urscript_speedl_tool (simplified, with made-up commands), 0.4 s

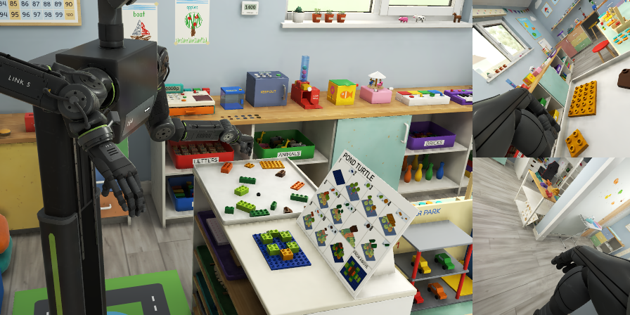R -197 488 890, -1 100 0, 81 0 -59, 81, tips 13 -10 103, 18 89 104, 3 90 105, -11 90 102, -24 88 86. L 96 847 1990, 20 95 23, -61 30 -73, 0, tips 18 -37 68, 15 -39 104, 5 -37 63, -8 -33 56, -19 -32 50. Base. Camera 910, 2 40 92, 100 -5 0

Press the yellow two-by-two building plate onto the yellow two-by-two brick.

right: speedl(in_tool([0.000, 0.000, 0.000, 0.00, 0.00, 0.00]), a=5)
right: rq_move(0)
right: set_thumb([0.000, 0.000, 0.000])
right: set_index([0.000, 0.000, 0.000])
right: set_middle([0.000, 0.000, 0.000])
right: set_ring([0.000, 0.000, 0.000])
right: set_little([0.000, 0.000, 0.000])
left: speedl(in_tool([0.001, -0.002, 0.003, -0.01, 0.00, -0.01]), a=5)
left: rq_move(255)
left: set_thumb([0.000, 0.000, 0.000])
left: set_index([0.000, 0.000, 0.000])
left: set_middle([0.000, 0.000, 0.000])
left: set_ring([0.000, 0.000, 0.000])
left: set_little([0.000, 0.000, 0.000])
set_base([0.000, 0.000, 0.000])
